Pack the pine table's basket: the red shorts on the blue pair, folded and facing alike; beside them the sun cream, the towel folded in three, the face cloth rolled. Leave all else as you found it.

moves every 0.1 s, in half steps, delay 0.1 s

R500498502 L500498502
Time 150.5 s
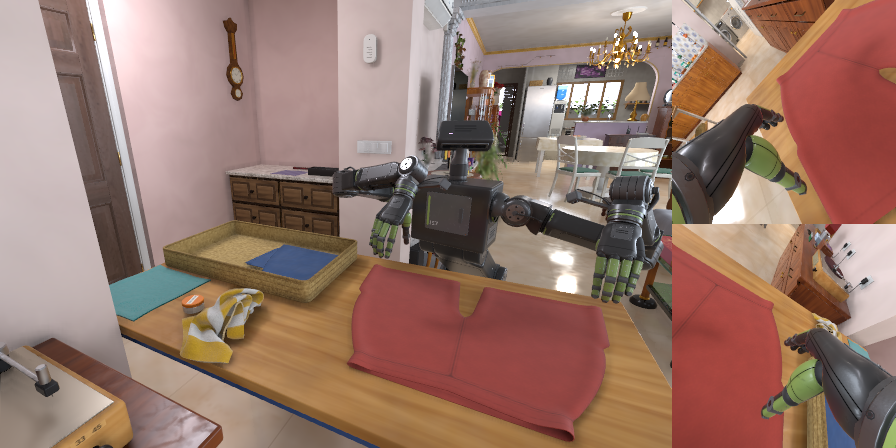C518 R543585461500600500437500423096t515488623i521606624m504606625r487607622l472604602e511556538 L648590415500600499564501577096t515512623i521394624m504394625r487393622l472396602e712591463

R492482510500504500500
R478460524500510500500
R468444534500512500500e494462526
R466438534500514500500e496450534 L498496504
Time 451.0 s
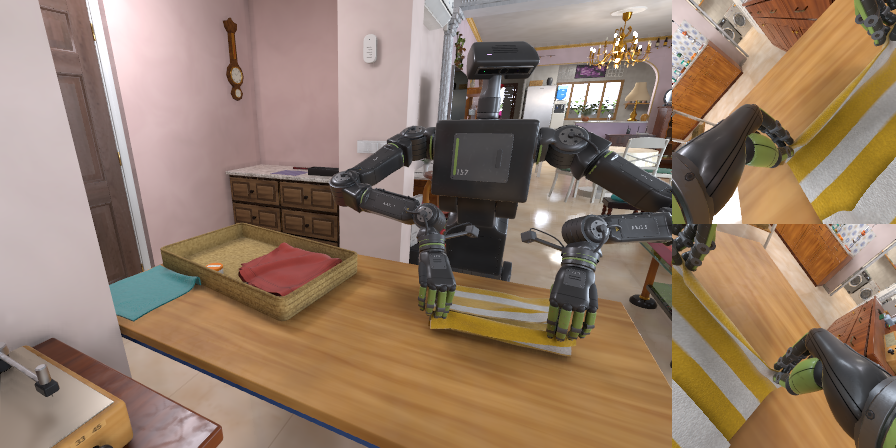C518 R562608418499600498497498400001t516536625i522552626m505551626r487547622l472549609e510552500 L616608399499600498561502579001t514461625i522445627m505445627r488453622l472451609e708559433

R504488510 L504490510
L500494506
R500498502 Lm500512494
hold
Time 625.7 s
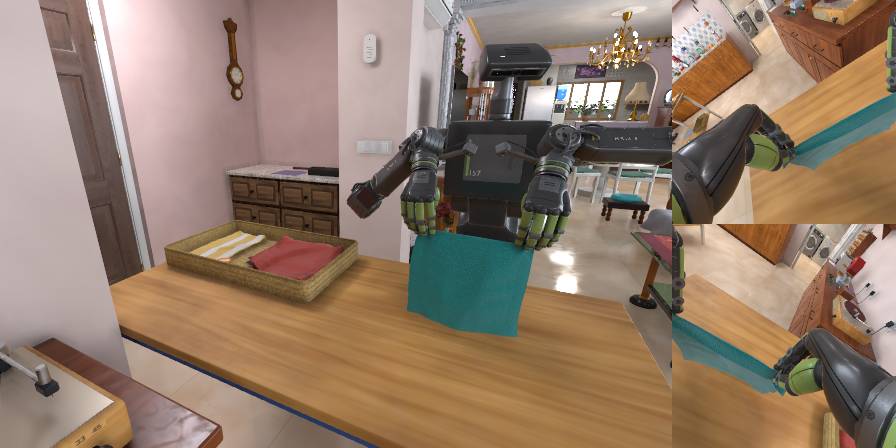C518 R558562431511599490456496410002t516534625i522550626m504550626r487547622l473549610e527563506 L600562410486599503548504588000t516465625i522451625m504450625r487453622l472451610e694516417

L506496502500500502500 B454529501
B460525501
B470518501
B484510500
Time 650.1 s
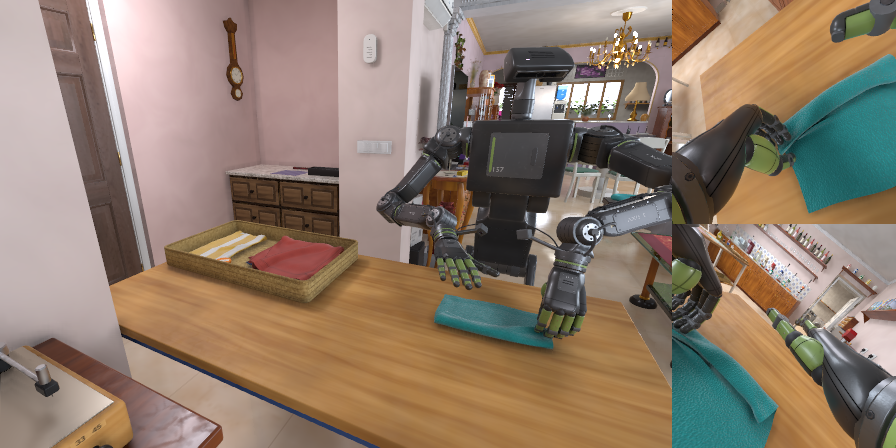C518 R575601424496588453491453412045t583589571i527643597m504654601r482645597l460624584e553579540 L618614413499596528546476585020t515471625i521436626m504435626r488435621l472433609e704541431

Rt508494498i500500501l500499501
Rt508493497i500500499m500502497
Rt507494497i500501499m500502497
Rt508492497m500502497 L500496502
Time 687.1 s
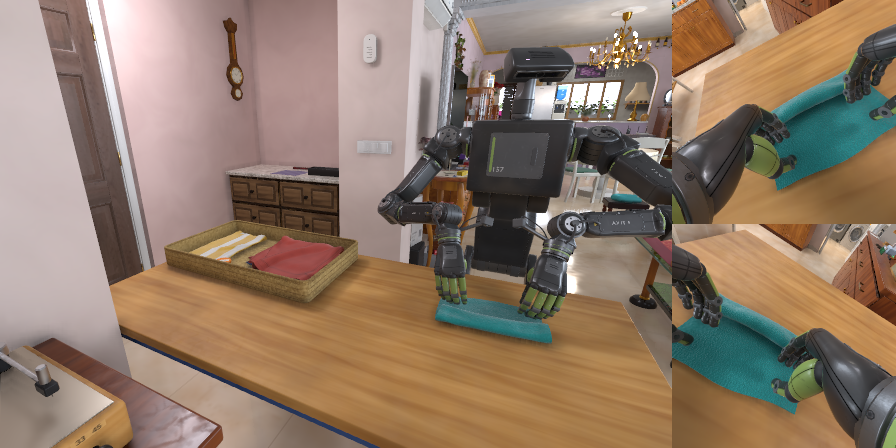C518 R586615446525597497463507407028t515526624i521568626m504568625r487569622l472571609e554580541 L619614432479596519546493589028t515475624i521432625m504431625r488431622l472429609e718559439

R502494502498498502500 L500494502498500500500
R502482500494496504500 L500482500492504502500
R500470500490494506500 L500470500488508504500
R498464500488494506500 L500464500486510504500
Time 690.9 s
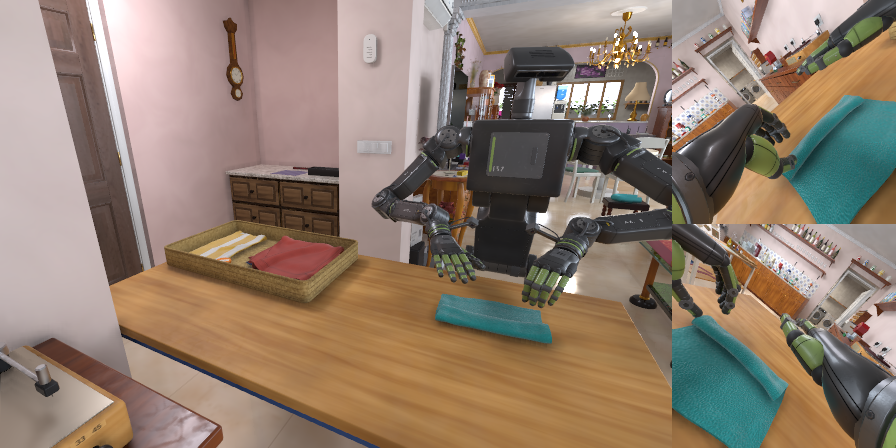C518 R579604439505590457491457410034t562600573i527644596m505655601r482645598l461622586e550579553 L616603423461590479569543558028t515475624i521432625m504431625r488431622l472429609e728558441

Rt508496499i500499501m500502497r500501499
Rt508495499i500500501r500502498
Rt508495499i500500499
Rt508495499m500502497r500502498
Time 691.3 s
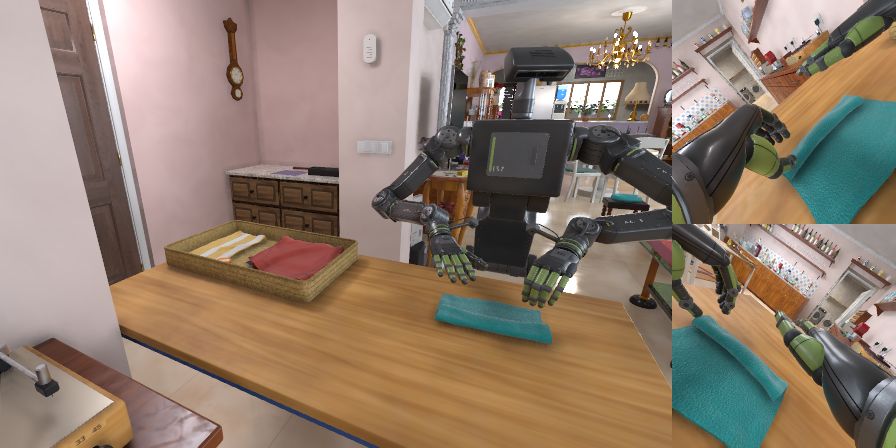C518 R579604439505590457491457410038t571595572i527643597m505653603r483644599l460623585e550579553 L616603423461590479569544558028t515475624i521432625m504431625r488431622l472429609e728558441

Rt508495498i500502498m500502497r500502498
Rt508495498i500502498m500502497r500502498 Lt506497500i500494501m500499501
Rt506495498m500502497r500502498 Lt531483496i502474500m500488503r499494501l500498500
Rt503496500i500502498m500502497r500502498 Lt548464483i504448490m499453501r498476502l496487499
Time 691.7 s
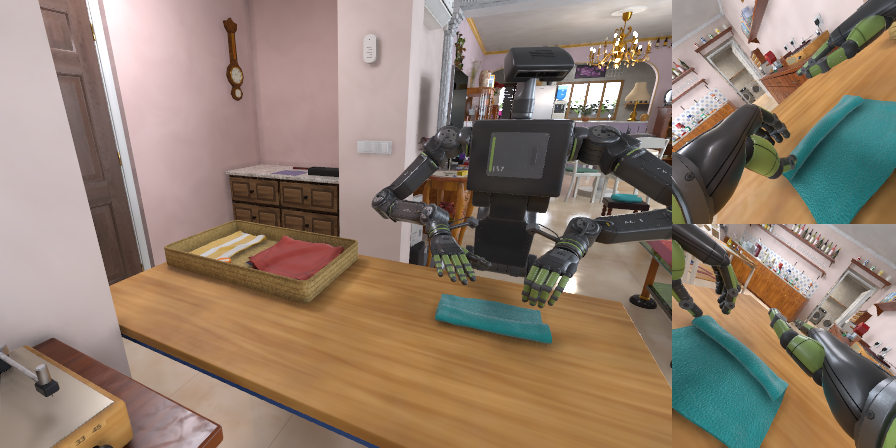C518 R579604439505590457491457410043t581589570i527644597m505652605r482646596l460623585e550579553 L616603423461590479569543558029t516474624i521431625m504431625r488431622l472429609e728558441

Ri500502498m500502497 Lt545447467i505441478m500436491r497449494l492471494
Rt501498501i500502498m500502497r500501498 Lt517441457i503457478m500438479r496438479l490457482
Rt500498501m500502497r500499500 Lt494453464i502478484m501462479r497456480l492462478
Rt500498502i500501498m500502497r500498502 Lt487474480i501491492r499479486l496479485
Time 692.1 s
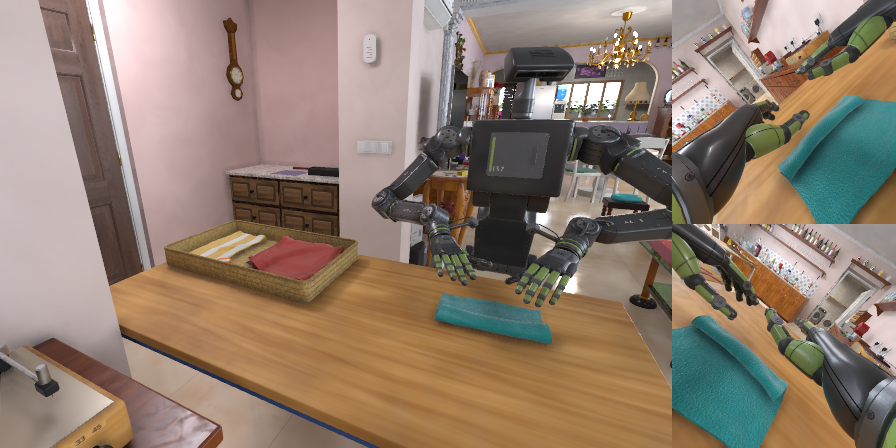C518 R579604439505590457491457410048t584585570i527646595m505650606r482648594l460623585e550579553 L616603423461590479569543558040t572423595i526369608m504368620r484382618l464401603e728558441

Rm500502497r500497504 Lt489491494i501493493m500491491r499490491l499492492
Rt500498502m500502497r500498503 Lt497498499i500497497m500498497r500497497l500499498
Ri501502498m500502497 Lt502501499i500497496m500497497r500496495l500499498
Rt500498502m500502497 Lt501502501i500499498m500498498r500497497l499498498
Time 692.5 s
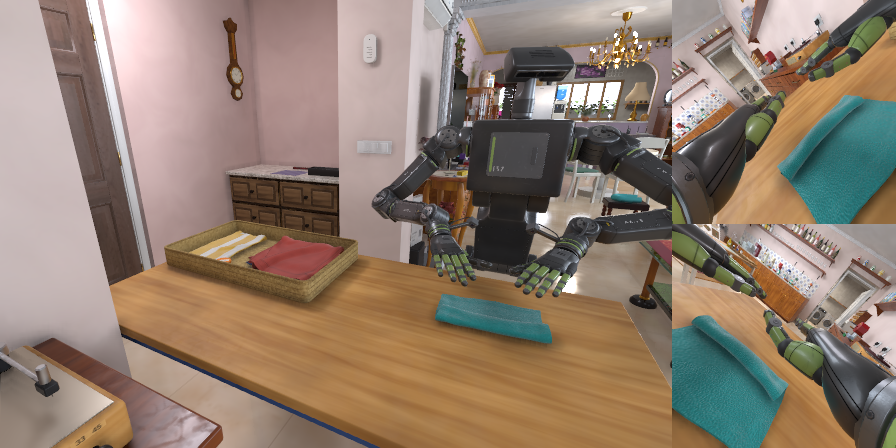C518 R579604439505590457491457410049t584583572i526644596m505649607r482645597l460623585e550579553 L616603423461590479569544558029t557397575i527358599m504349604r483358601l461379587e728558441

Rt501498502m500502497 Lt502501500m500498498
Rt501498502m500502497 Lt502501498m500499498
Rt501498502 Li500500501m500500499r500500499l500499498
Rt500498502i500499501m500502498 Lr500499499
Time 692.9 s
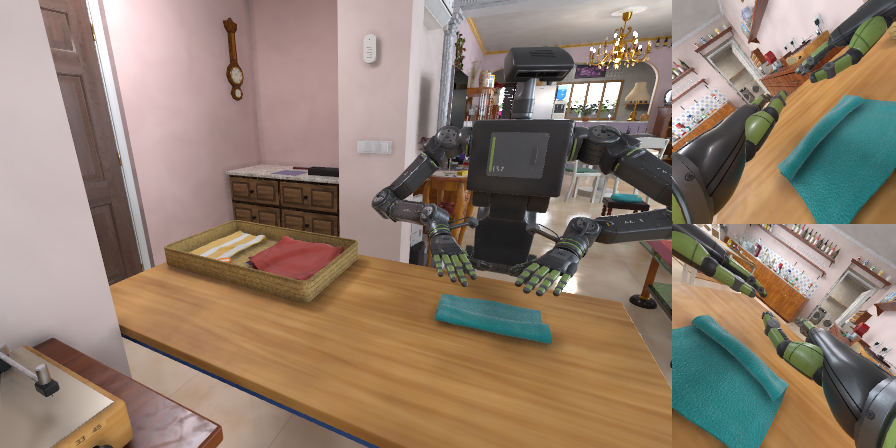C518 R579604439505590457491457410051t585581574i527646594m505648609r482645597l460623585e550579553 L616603423461590479569543558032t560399574i527357597m504347602r483355598l460377585e728558441

Lt501502499i500500501r500500499
Rt500498501 Lt501502499i500500499m500500501l500501501
Rt501498501i499498502m500502498 Li500498498r499500500
Rt501497501m500502498 Lt503503499m500500501r499500500
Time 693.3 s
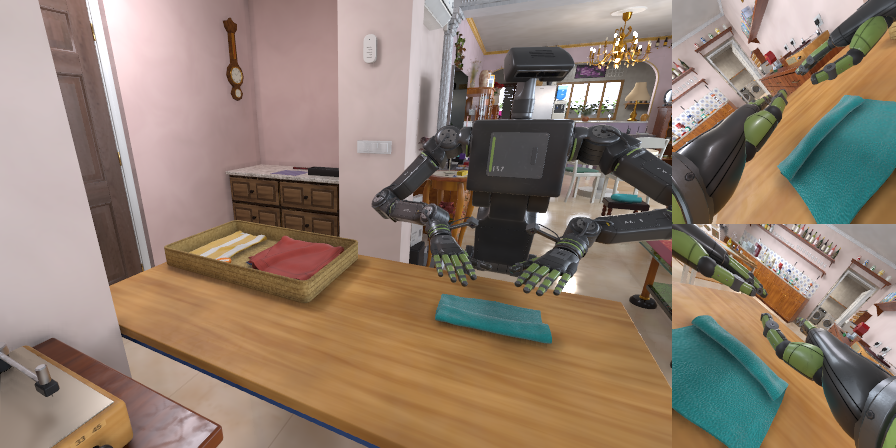C518 R579604439505590457491457410053t585579576i527645595m505649607r482645597l460623585e550579553 L616603423461590479569543558034t561400572i527356597m504347602r483355597l460376584e728558441

Rt502496501m500502498 Lt505503499i500498498m500500499r500500501
Rt502496501m500502498 Lt507504499i500498498m500499498
Rt503495501m500502498 Lt509505499i500498498
Rt504495501m500502498 Lt509505499i500498498m500499500r500498498
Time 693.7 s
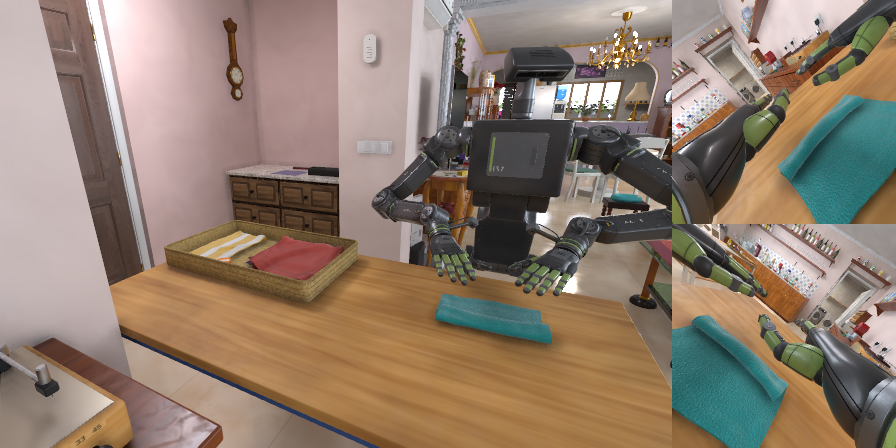C518 R579604439505590457491457410058t587575577i526643597m505651605r482645597l460623585e550579553 L616603423461590479569543558037t566403571i527355596m504347602r482354597l460377585e728558441

Rt504494501m500502497 Lt509506499m500501501
Rt504494501 Lt509506499
Rt504495501m500502497 Lt509506498i500498498m501500500
Rt504495500m500500499 Lt509506498m500499500r500498498
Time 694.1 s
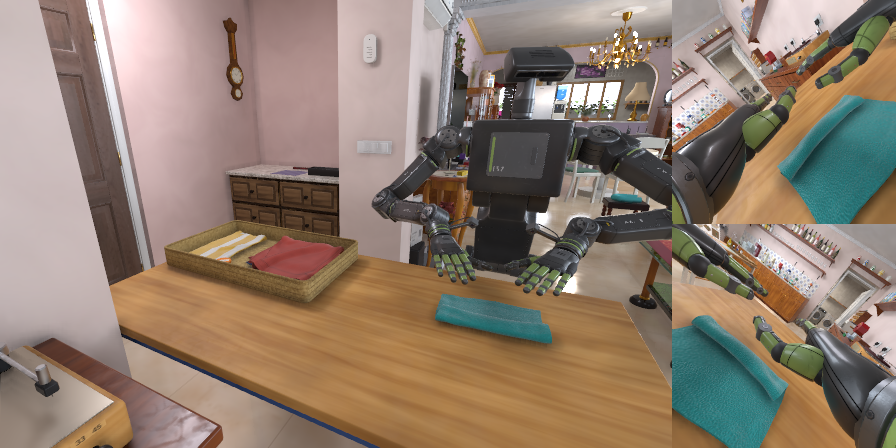C518 R579604439505590457491457410065t591568578i526643597m505653602r482645597l460623585e550579553 L616603423461590479569544558044t577410570i527355595m504347602r482354597l460377585e728558441

Rt504495500 Lt508506498
Rt503495500 Lt505505499i500501501r500498498
Rt503495500m500500501 Lt503504500i500502503m500498498r500500499
Rt503495499m500499501 Lt502503500i500502503
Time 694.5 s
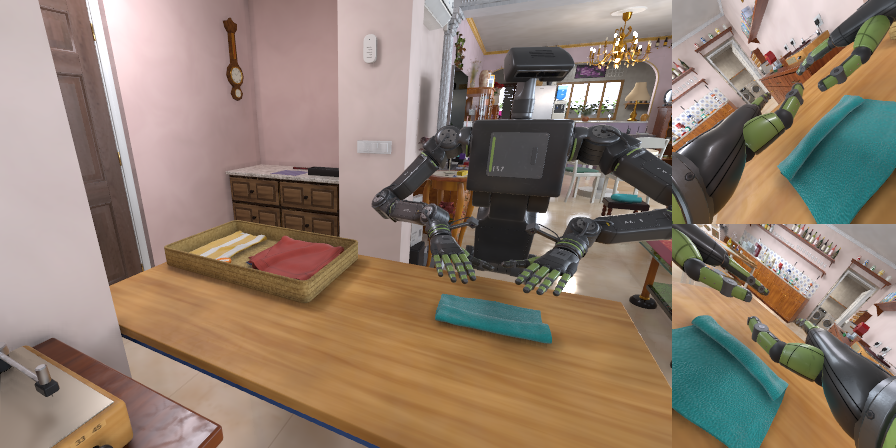C518 R579604439505590457491457410071t596562579i526643597m505653602r482645597l460623585e550579553 L616603423461590479569544558052t586417568i527353593m504346602r482352594l460377585e728558441

Rt503494499m500500501 Lt502503501m500498497r500498497
Rt504494499 Lt502503501i500499499r500498497
Rt504493498 Lt502503501i500498498r500498497
Rt504493498m500501498 Lt502503501r500498497
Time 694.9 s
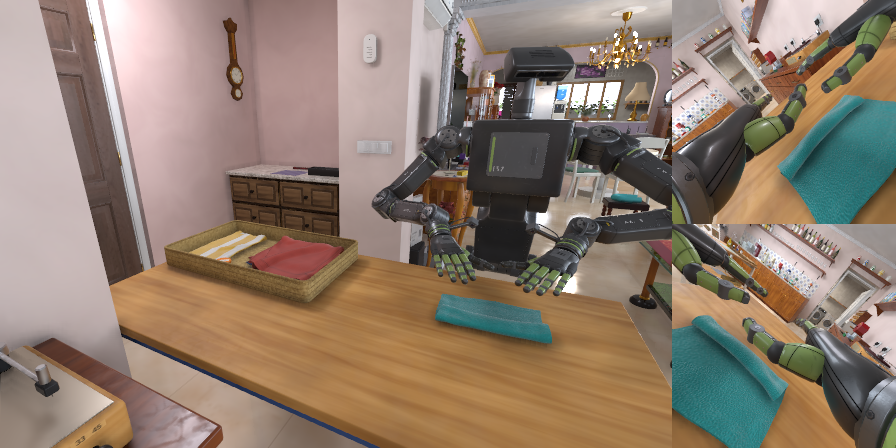C518 R579604439505590457491457410078t600556578i526643597m505654602r482645597l460623585e550579553 L616603423461590479569543558056t589421568i527355595m504346601r482354596l460377585e728558441

Rt504494498m500502497 Lt503503501m500498497r500498498
Rt504493498m500501498 Lt503504501i500501501
Rt504494498m500499501 Lm500498497r500498498
Rt503495498 Lt502503501i500502502m500498497r500499498
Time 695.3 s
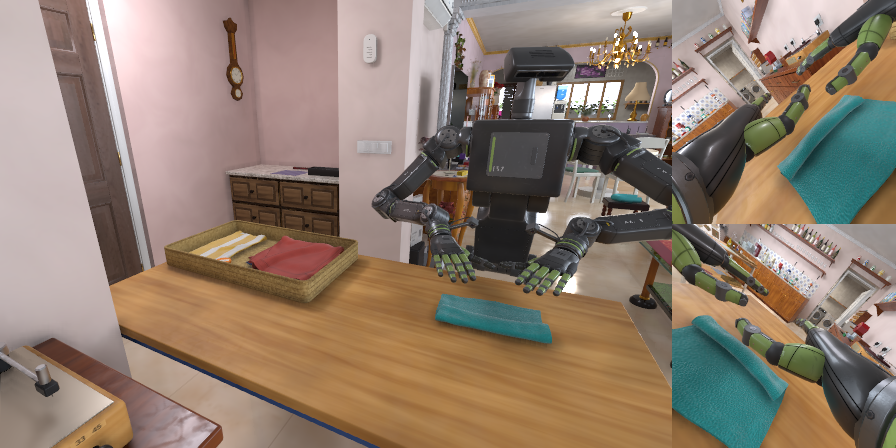C518 R579604439505590457491457410086t605548576i526643597m505655600r482645597l460623585e550579553 L616603423461590479569543558060t592425570i527354594m504346602r482353596l460377585e728558441

Rt502495498 Lt502503501i500502502m500498497
Rt502496498 Lt502503501m500498497r499498498
Rt502495497 Lt502503501m500498497r499498498
Rt491525500 Lt501503501m500498497
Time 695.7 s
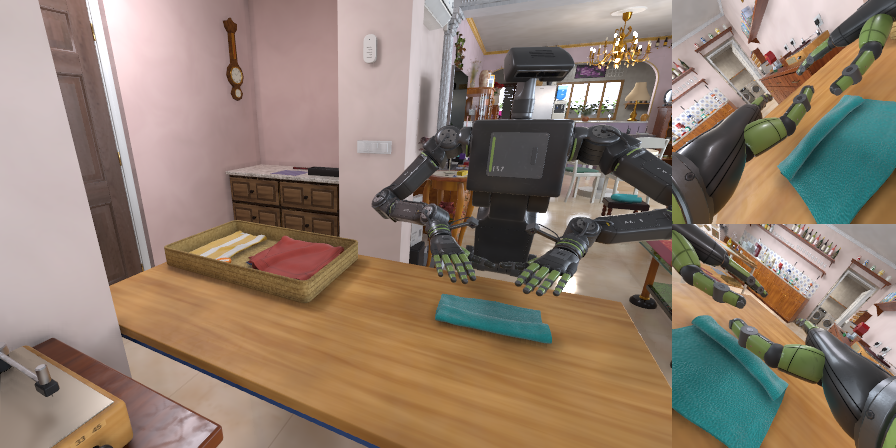C518 R579604439505590457491457410092t608542573i526643597m505653602r482645597l460623585e550579553 L616603423461590479569543558062t594428571i527356596m504348604r482354597l460377585e728558441

Rt471550501 Lt501502501m500498497r500499499
Rt452558502 Lt501502501m500498497r500498498
Lt502503500m500498497
Rt475517501 Lt501503500m500498497
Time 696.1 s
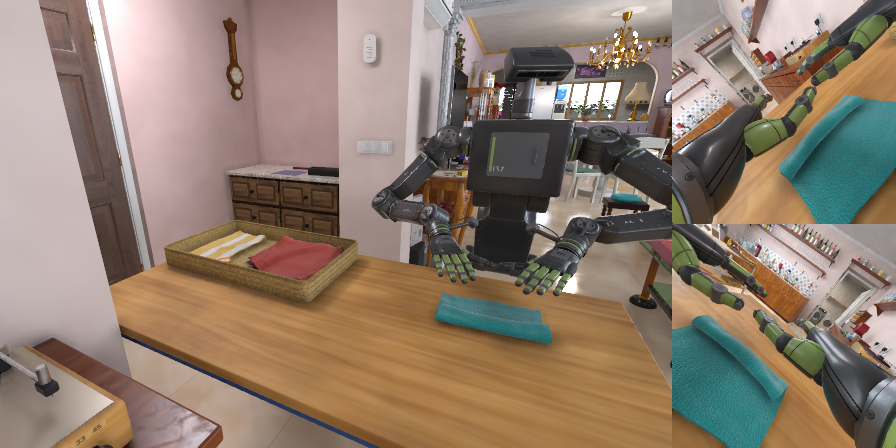C518 R579604439505590457491457410050t586584574i526643597m505653602r482645597l460623585e550579553 L616603423461590479569543558064t596431572i527357596m504349605r482352594l460377585e728558441

Rt491505501 Lt501502500m500498497
Rt493503501 Lt502503500m500498497r500498498
Lt502503500m500498497
Rt495502499 Lm500498497r500499499
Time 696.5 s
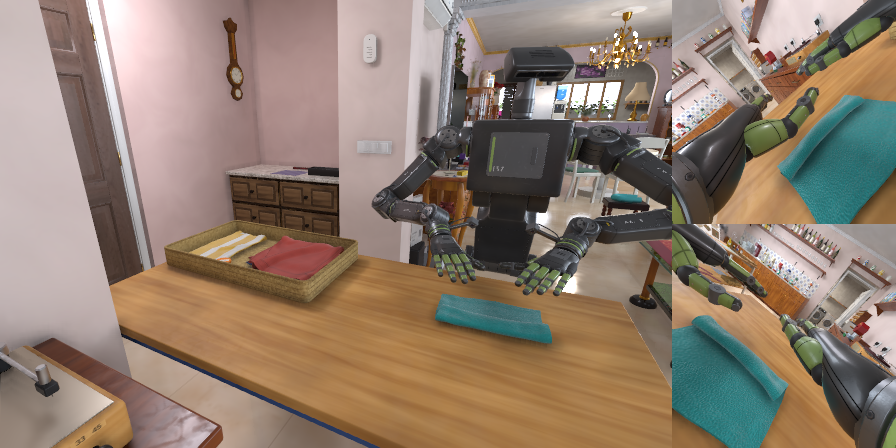C518 R579604439505590457491457410032t560602575i526643597m505653602r482645597l460623585e550579553 L616603423461590479569543558066t597434572i527357596m504350606r482352594l460377585e728558441

Lt485478500m500496496r501503504
Lt459461502
Lt460464502r500503504
Lt473480499m500497496
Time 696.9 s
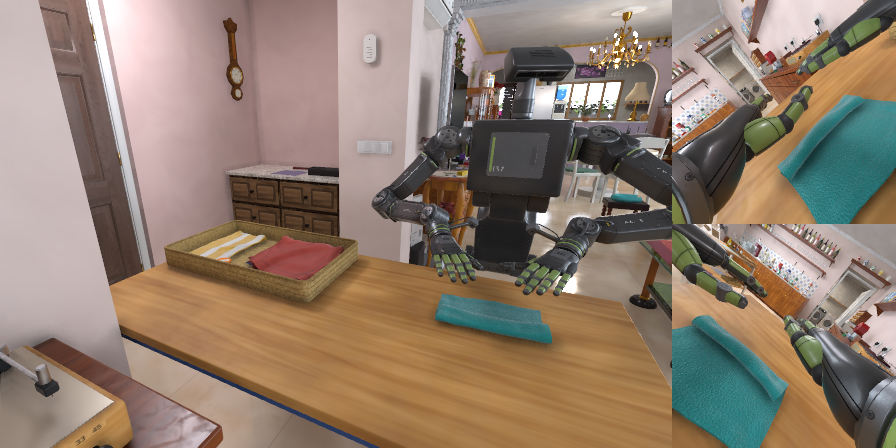C518 R579604439505590457491457410030t555604574i526643597m505653602r482645597l460623585e550579553 L616603423461590479569543558049t586417573i527357596m504349605r483354597l460377585e728558441

Rt500501500 Lt488493500m500498497r500500499
Lt495498501
hold
Lr500501500
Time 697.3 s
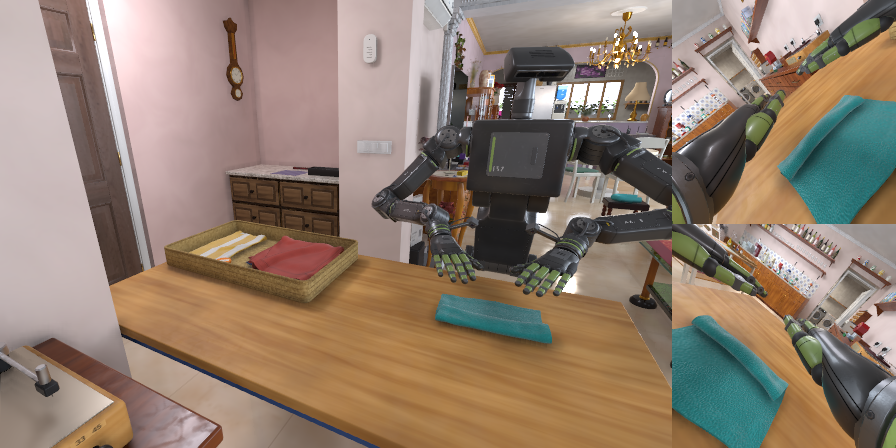C518 R579604439505590457491457410029t556604574i526643597m505653602r482645597l460623585e550579553 L616603423461590479569543558029t557396574i527357596m504349605r483357600l460377585e728558441

Rt501500500 Lr500497496
hold
Lt501500500
hold
Lr499497496
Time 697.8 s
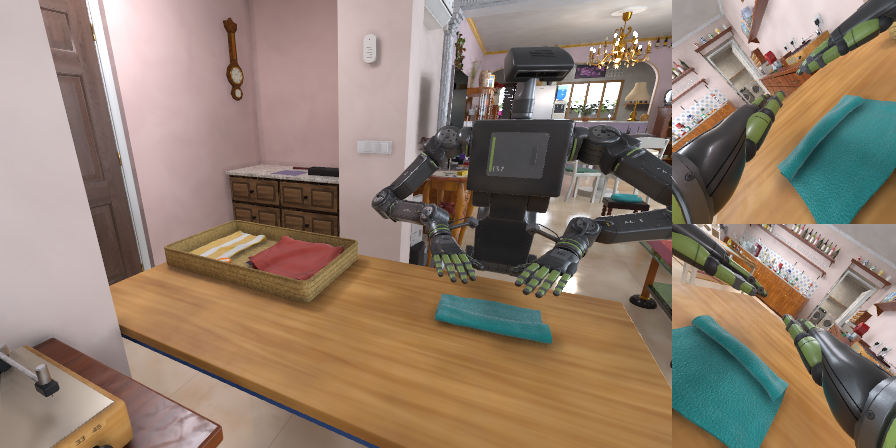C518 R579604439505590457491457410030t557604574i526643597m505653602r482645597l460623585e550579553 L616603423461590479569543558029t557397574i527357596m504349605r483358601l460377585e728558441

hold
Lr500501500
Lt499500500r500497496
hold
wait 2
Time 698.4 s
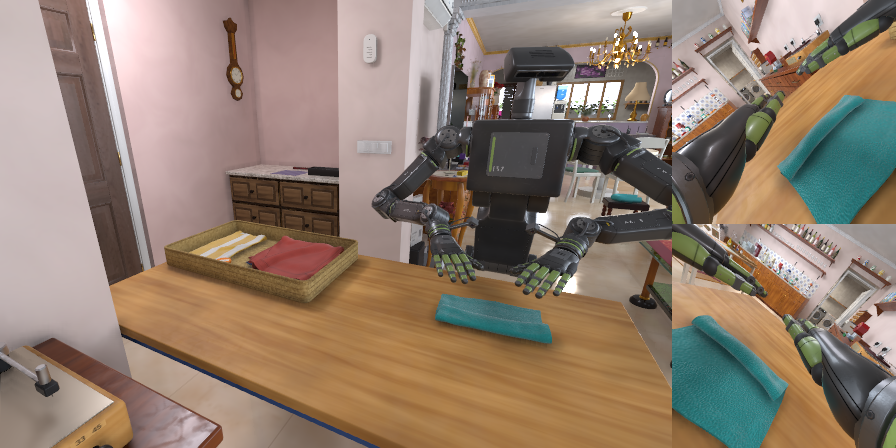C518 R579604439505590457491457410030t557604574i526643597m505653602r482645597l460623585e550579553 L616603423461590479569543558029t556396574i527357596m504349605r483359602l460377585e728558441

Lm500498497r500498498
hold
Lr500498498
Lm500498497r500498498
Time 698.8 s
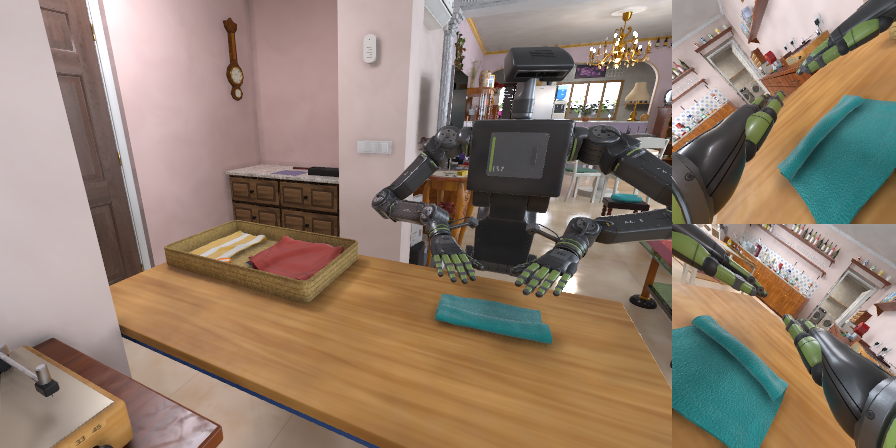C518 R579604439505590457491457410030t557604574i526643597m505653602r482645597l460623585e550579553 L616603423461590479569543558028t556396574i527357596m504350606r483357600l460377585e728558441

Lr499498498
Lm500498497
Lm500498497r500498498
Lr500498498
Lm500498497r500498498
Lr500498498
Lm500498497r500498498
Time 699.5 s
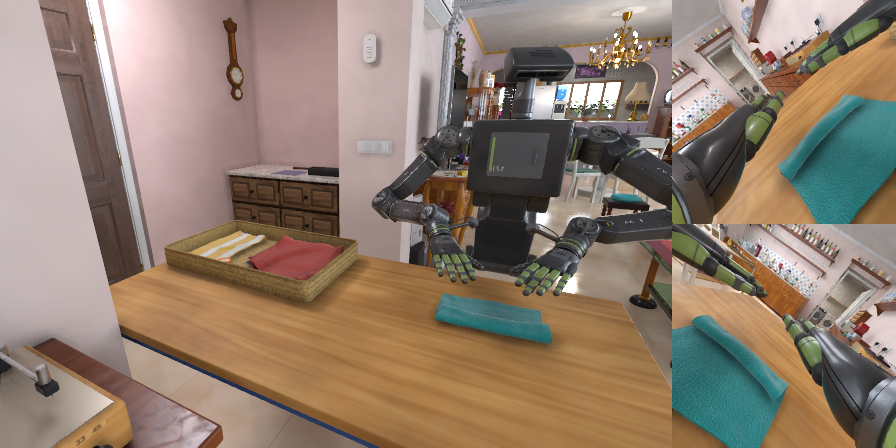C518 R579604439505590457491457410030t557604574i526643597m505653602r482645597l460623585e550579553 L616603423461590479569543558027t556396574i527357596m504352609r482353595l460377585e728558441

Lr500498498
R502502502 L500502500m500498498
R502522498498498500500 L496522500
R504544496 L492544500r500501501
R506554494498500498500 L492554502502500502500m500498498r500502502
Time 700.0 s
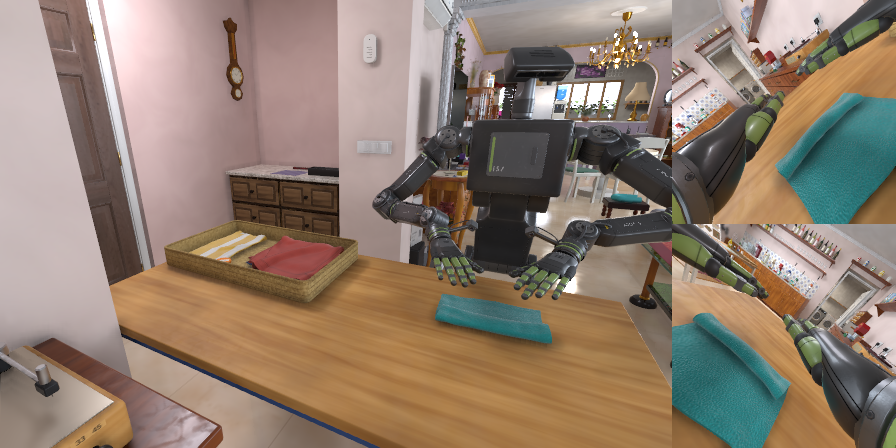C518 R579607438506590456492457410030t557604574i526643597m505653602r482645597l460623585e551579553 L616607422461590479569543558028t556396574i527357596m504351608r482352593l460377585e727559442

R506554494498500498500 L492554502502502504500m500498498r500502502
R506554494 L492556500m500498498r500502503
R506554494496498500500 L492556502500500502500m500498498e484532516
R506556494 L492554502500500502500m500498498e484532516
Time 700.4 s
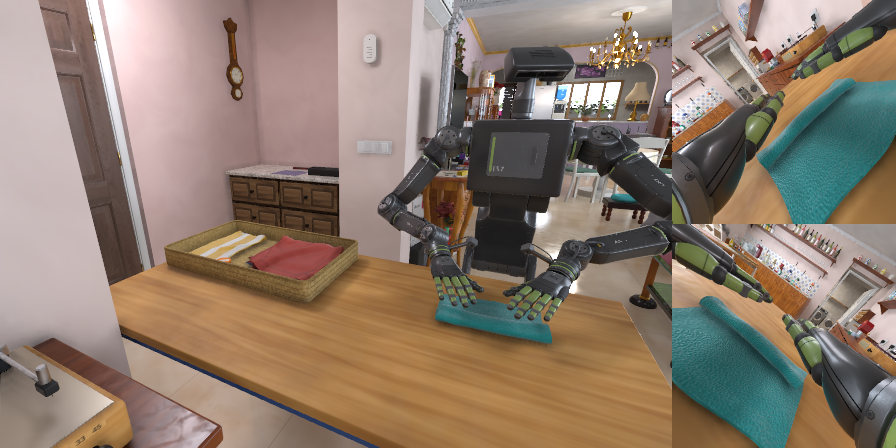C518 R580620436507589455492456411030t557604574i526643597m505653602r482645598l460623585e556584553 L613619422459589480569544558029t556396574i527357596m504349606r482354596l460377585e725567446

R506552494498500498500 L492552502m500498498r500498498e484534520
R504540498 L496540500500500502500m500498498e488526518
R500524500498500500500 L500526502m500498497e494516512
R500518502 L502520502
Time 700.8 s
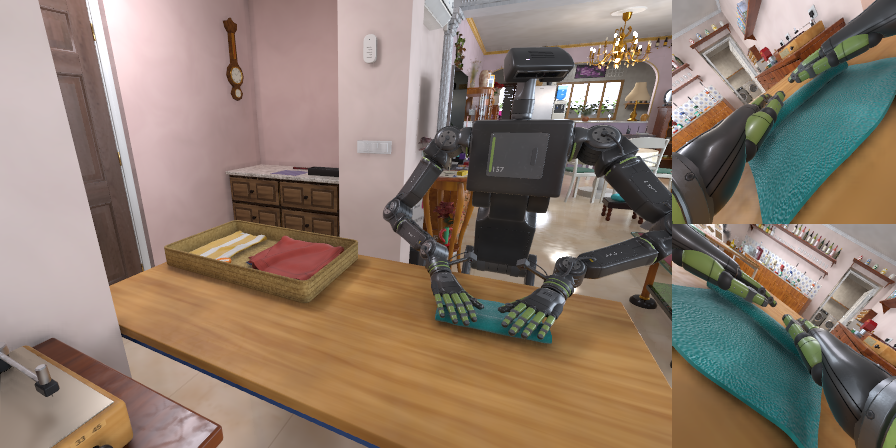C518 R581630435508588454492455411030t557604574i526643597m505653602r482645598l460623585e561588553 L612629422458589481568544558030t556396574i527357596m504347603r482354596l460377585e722573449

R502518502 L500518502m500498497r500498498
R500520502 L500518500m500498497
R500518502 L502516502m500498497r500498498
R504508508 L506508508r499500500
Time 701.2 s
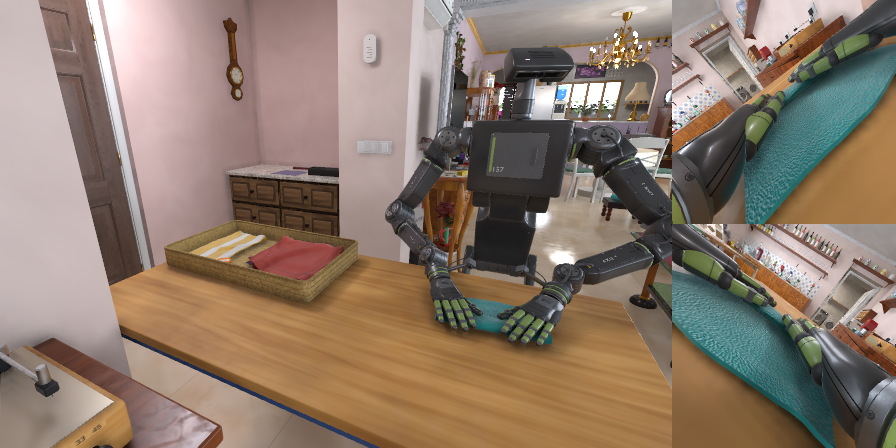C518 R581635435508588454492454411030t557604574i526643597m505653602r482645598l460623585e563590553 L612634422458589481568545558029t556396574i527357596m504349605r482352594l460377585e721576451

R508498514 L508500516m500498497r500501500
R508496518 L510496518r500499498
R508496518 L510496516
R508496518 L508496516m500498497r500498497
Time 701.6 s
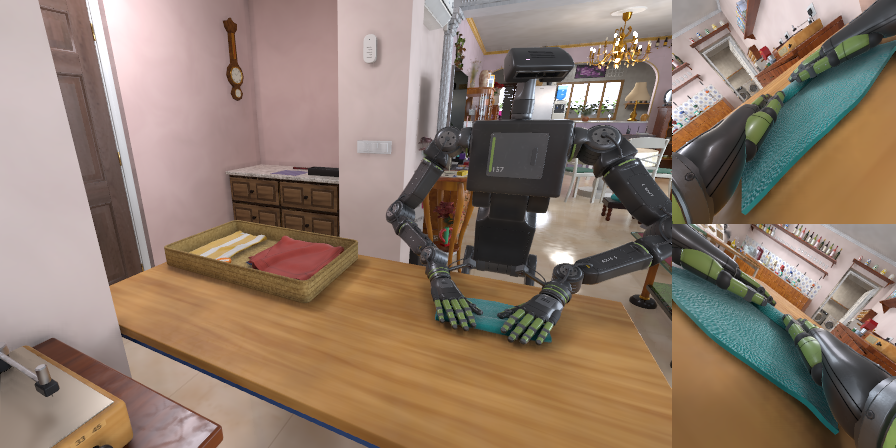C518 R582635438508588454492454412030t557604574i526643597m505653602r482645598l460623585e564590555 L614634425458589481568545558029t556396574i527357596m504350606r482354597l460377585e722577453

R508496518 L508496516
R508494520 L510494518m500498497
R510494522 L512492520m500498497r500498497
R510494522e498498516 L512492522
